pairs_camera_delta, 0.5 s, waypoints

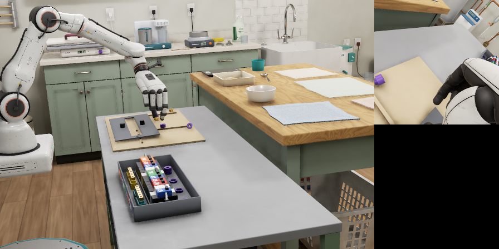R -124 -43 2041, 5 96 26, 55 19 -81, 23, tips 22 35 177, 21 97 178, 9 61 105, -14 57 93, -31 55 84. Base. Camera 605, -5 -96 -27

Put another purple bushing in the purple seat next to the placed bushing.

position x=-23 y=-43 z=+197 rotation rx=+0.4 ry=-7.6 rz=-1.6 grip=-1 thumb thumb_x=+0 thumb_y=+0 thumb_z=+0 index index_x=+0 index_y=+0 index_z=+0 middle middle_x=+0 middle_y=+0 middle_z=+0 ring ring_x=+0 ring_y=-1 ring_z=-1 little little_x=+0 little_y=+0 little_z=+0
